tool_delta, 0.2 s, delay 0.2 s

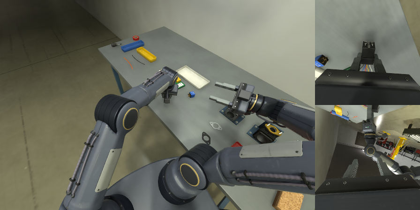R 236 386 359, -86 9 51, -44 38 -81, 54. L 56 594 513, 4 95 30, -99 0 14, 32. Camera 627, 0 80 60, 100 0 0

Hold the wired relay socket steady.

R500500500 L501499507500500500468
